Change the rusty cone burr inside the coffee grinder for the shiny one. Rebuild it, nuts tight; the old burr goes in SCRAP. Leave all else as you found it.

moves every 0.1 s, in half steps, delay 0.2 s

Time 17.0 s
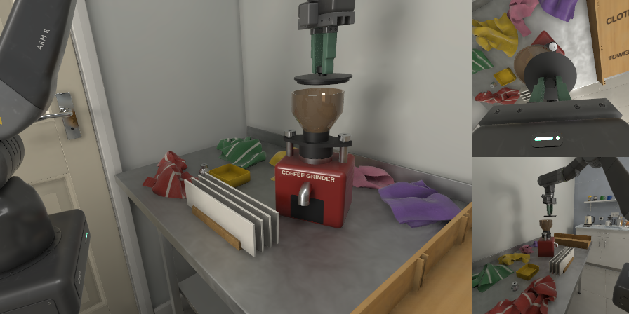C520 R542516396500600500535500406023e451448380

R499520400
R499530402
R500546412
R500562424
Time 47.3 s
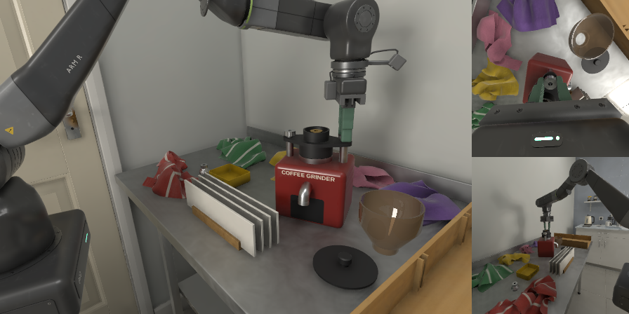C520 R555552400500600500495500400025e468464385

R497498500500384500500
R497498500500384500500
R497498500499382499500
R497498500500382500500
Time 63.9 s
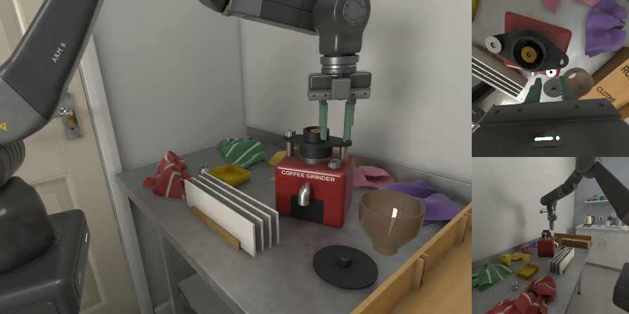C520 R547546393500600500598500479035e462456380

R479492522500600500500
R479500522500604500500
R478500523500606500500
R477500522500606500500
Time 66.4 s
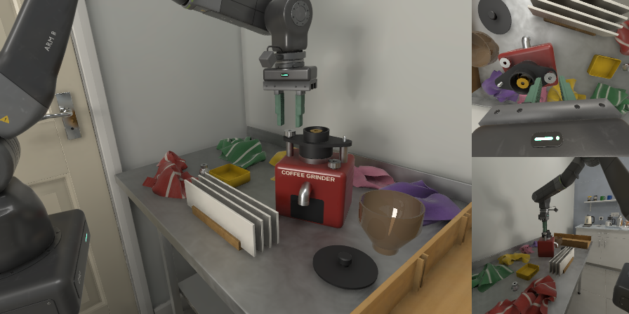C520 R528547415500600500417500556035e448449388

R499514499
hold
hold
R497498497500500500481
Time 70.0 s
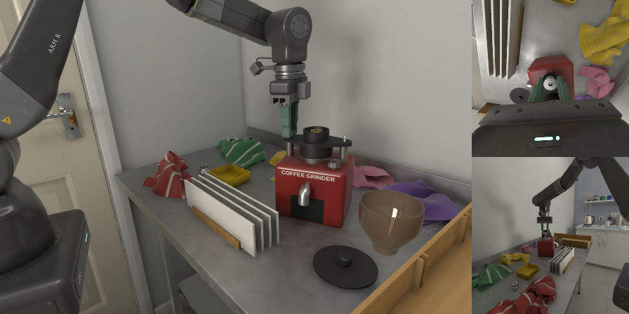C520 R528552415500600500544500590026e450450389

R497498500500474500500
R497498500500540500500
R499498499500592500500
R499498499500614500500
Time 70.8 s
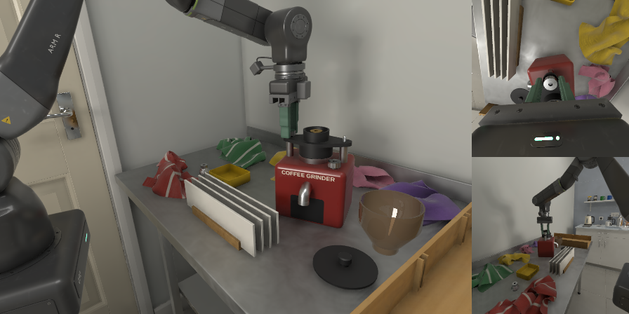C520 R528552415500600500564500577033e450450389

R497498500500616500500
R497500500500616500500
R499500499500618500500
R499498499500618500500
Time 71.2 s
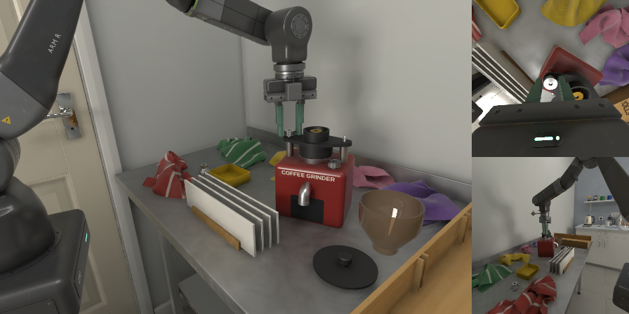C520 R528552415500600500600500498033e450450389

R499498499500618500500
R499498499500618500500
R499498499500618500500
R499498499501618499500
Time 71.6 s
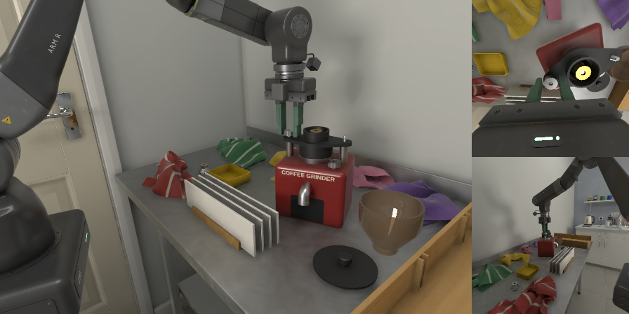C520 R528552415500600500570500428033e450450389

R497498500501618499500
R497498500500618500500
R499500499500618500500
R499500499500616500500
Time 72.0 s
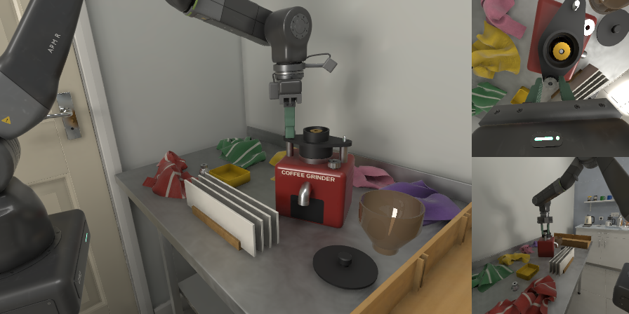C520 R528552415500600500476500403033e450450389

R499498499500616500500
R499498499501618499500
R499498499501618499500
R499498499500618500500
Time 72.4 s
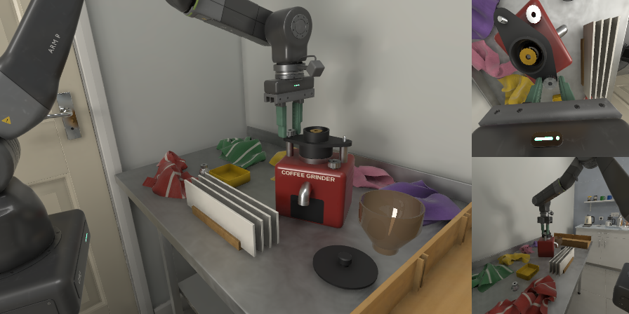C520 R528552415500600500415500448033e450450389

R499498499500610500483
R497500500500574500500
R497498500500534500500
R499498499500512500500
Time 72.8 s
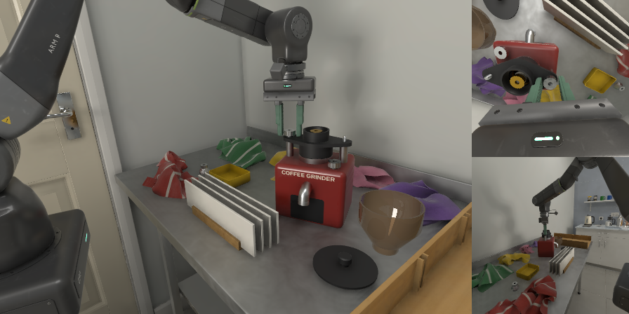C520 R528552415500600500409500542033e450450389

hold
R497498500
hold
hold
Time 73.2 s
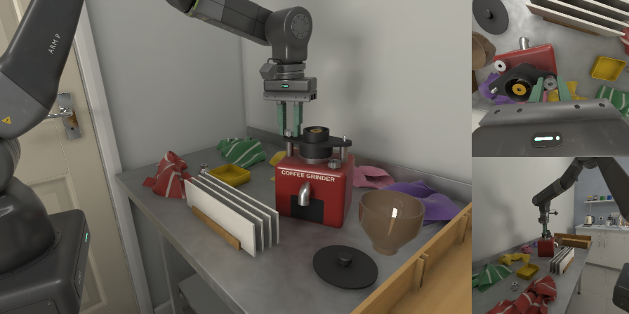C520 R528552415500600500417500556025e450450389

hold
R497498500500450500500
R497498500500400500500
R497498500500382500500
R497498500500382500500
R497498500500382500500
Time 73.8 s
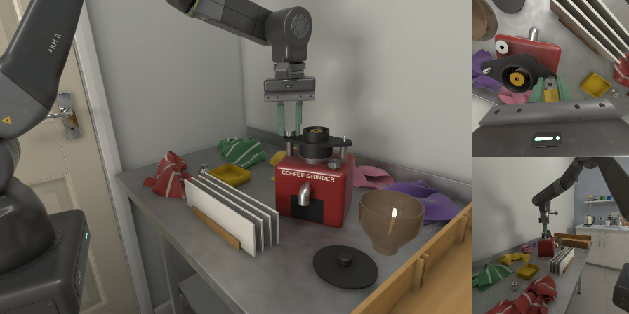C520 R528552415500600500401500512025e450450389

R497498500500382500500
R497498500500382500500
R497498500500382500500
R497498500500382500500
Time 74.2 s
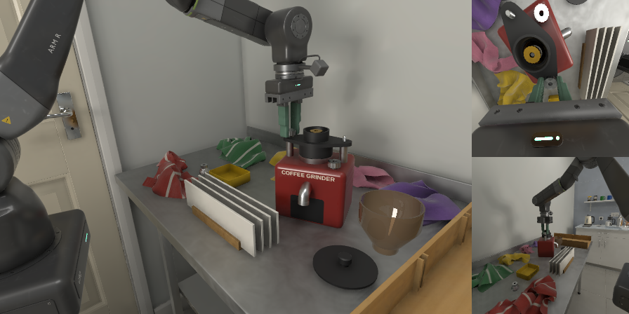C520 R528552415500600500429500430025e450450389

R497498500500382500500
R497498500500382500500
R497498500500380500500
R497498500500380500500
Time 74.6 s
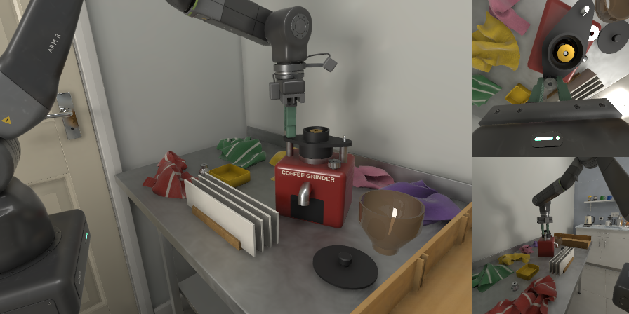C520 R528552415500600500510500401025e450450389

R497498500500382500500
R497498500500382500500
R497498500500382500500
R497498500500382500500
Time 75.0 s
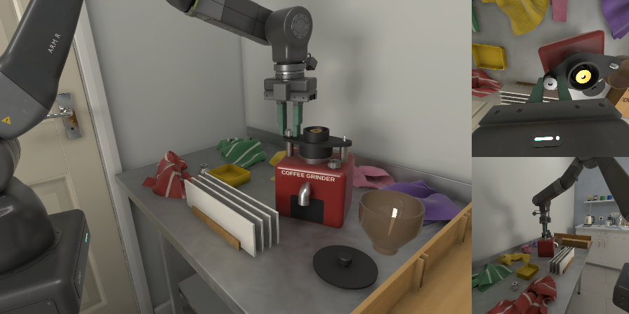C520 R528552415500600500584500446025e450450389

R497498500500382500500
R497498500499382499500
R497498500499382499500
R497498500500382500500
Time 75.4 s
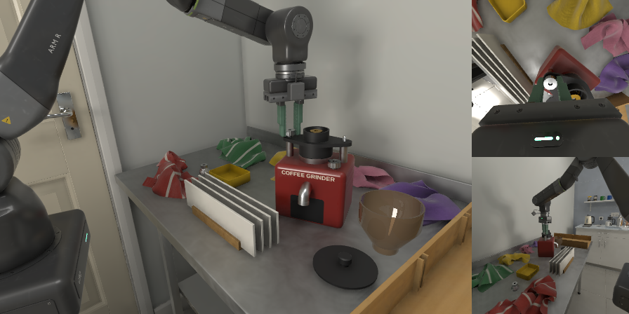C520 R528552415500600500595500532025e450450389

R497498500500382500500
R497498500500382500500
R497498500500390500510
R497498500500426500508
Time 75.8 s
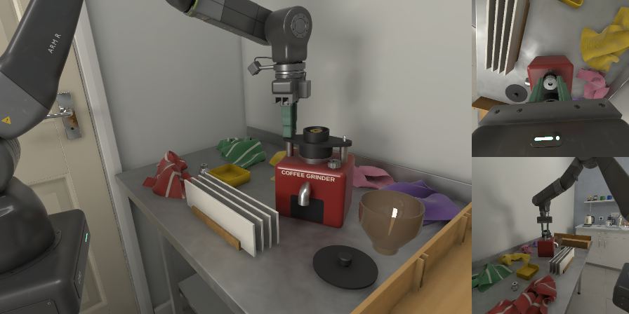C520 R528552415500600500534500594025e450450389

R497498500500474500500
R497498500500538500500
R497498500500592500500
R499498499500614500500
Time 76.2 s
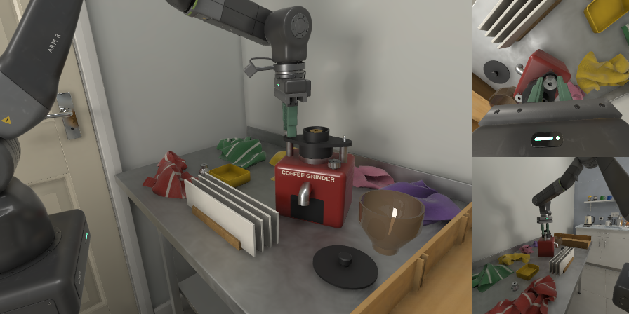C520 R528552415500600500495500600035e450450389

R499498499500618500500
R499498499500618500500
R499500499500618500500
R499500499500618500500
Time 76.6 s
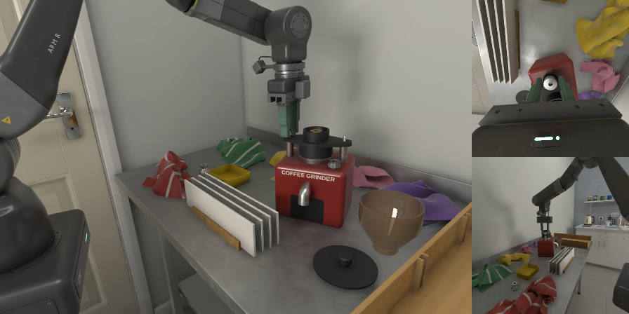C520 R528552415500600500572500569033e450450389

R499498499501618499500
R499498499501618499500
R499498499500618500500
R499498499500618500500
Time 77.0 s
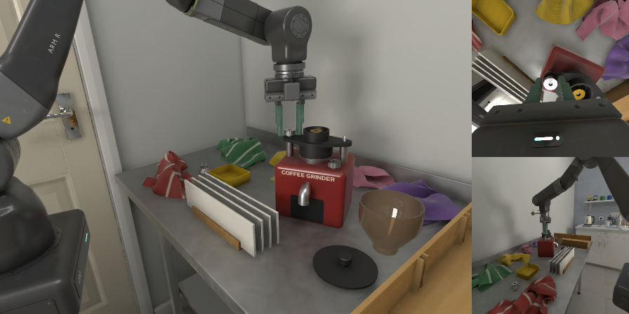C520 R528552415500600500599500487033e450450389

R497498500500616500500
R497498500500616500500
R499500499500618500500
R499500499501618499500
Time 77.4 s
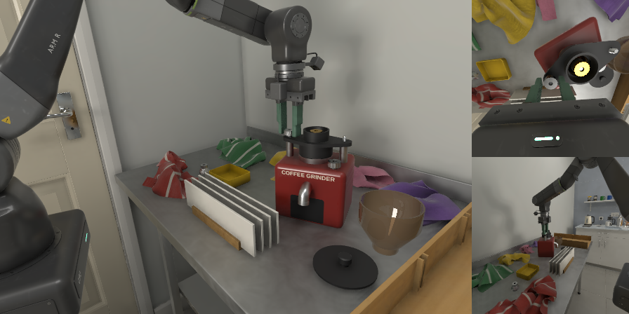C520 R528552415500600500552500415033e450450389

R499498499501618499500
R499498499500618500500
R499498499501618501500
R497498500501618499500
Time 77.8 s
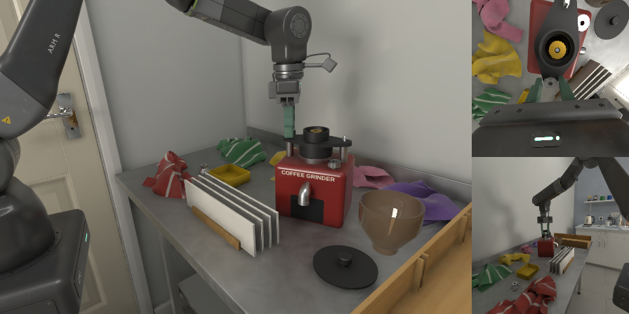C520 R528552415500600500466500406033e450450389

R499498499500618500500
R499498499500618500500
R499500499500618500500
R497498500500616500500
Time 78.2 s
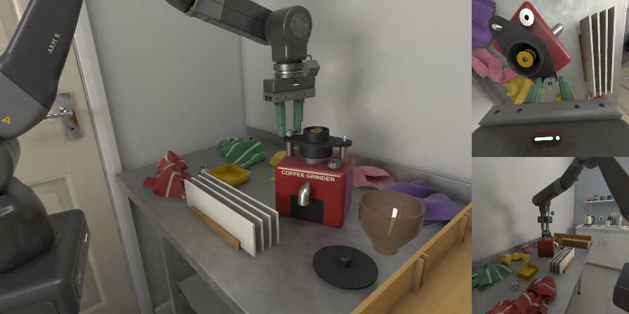C520 R528552415500600500405500469033e450450389

R497498500500610500483
R499498499501574499500
R499498499501534499500
hold
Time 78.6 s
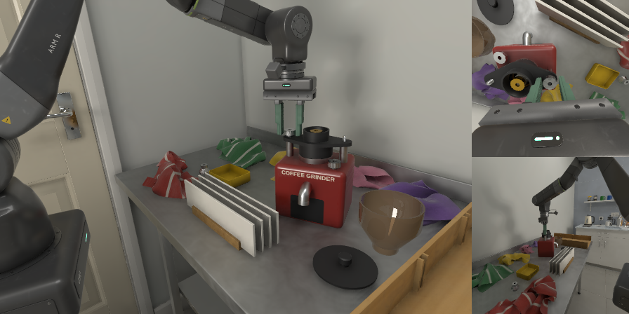C520 R528552415500600500413500549033e450450389

R497500500500502500500
hold
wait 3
R497500500500450500500
R497498500500400500500
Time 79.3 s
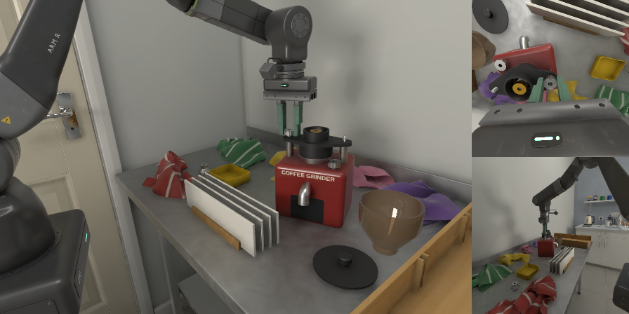C520 R528552415500600500417500556025e450450389

R497498500500384500500
R497498500499382499500
R497498500499382499500
R497498500500382500500
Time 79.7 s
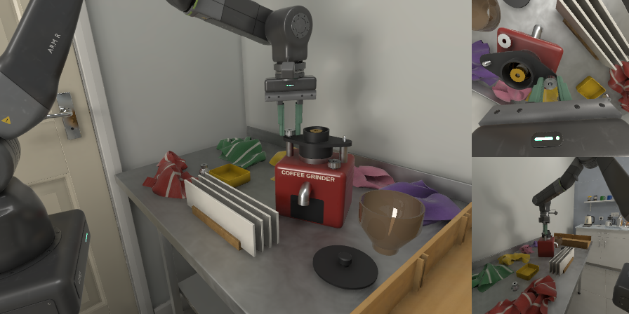C520 R528552415500600500400500500025e450450389

R497498500500382500500
R497498500500382500500
R497498500500382500500
R497498500500382500500
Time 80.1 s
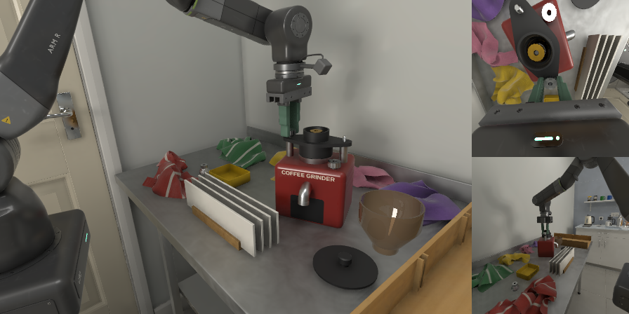C520 R528552415500600500437500422025e450450389

R497498500500382500500
R497498500500382500500
R497498500500382500500
R497498500500382500500
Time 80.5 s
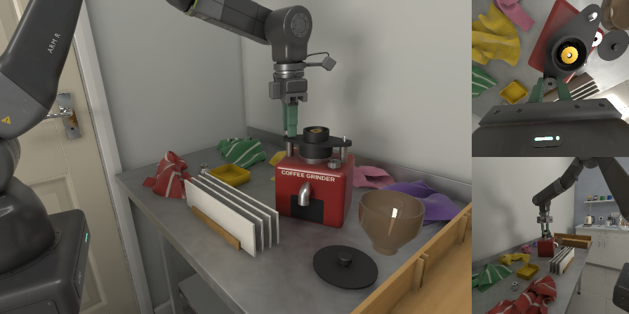C520 R528552415500600500522500402025e450450389

R497498500500382500500
R497498500500382500500
R497498500500382500500
R497498500500382500500
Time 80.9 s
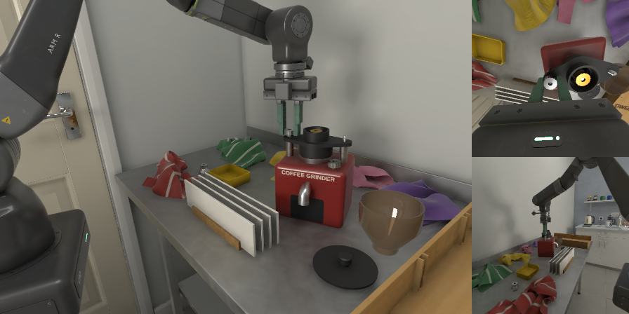C520 R528551415500600500590500456025e450450389

R497498500500382500500
R497498500500382500500
R497498500500384500500
R497498500500384500500
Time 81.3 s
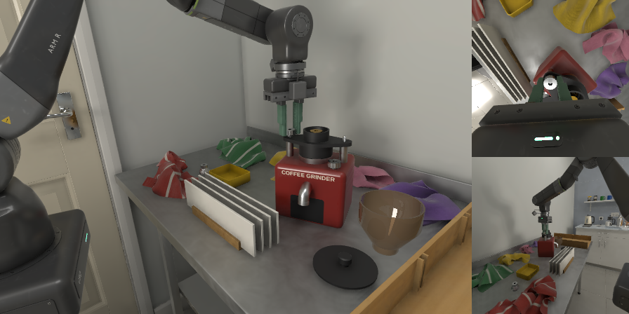C520 R528551415500600500590500543025e450450389

R497498500500382500500
R497498500500388500510
R497498500501426499508
R497498500501474499500
